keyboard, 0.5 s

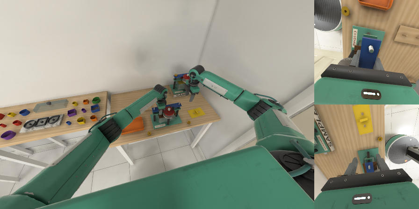R 239 555 562, 0 100 0, 26 0 -97, 58. L 19 652 503, 0 100 0, -25 0 97, 36. Base. Camera 1587, 0 75 66, 100 0 0

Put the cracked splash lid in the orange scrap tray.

L> r11 w1 x10
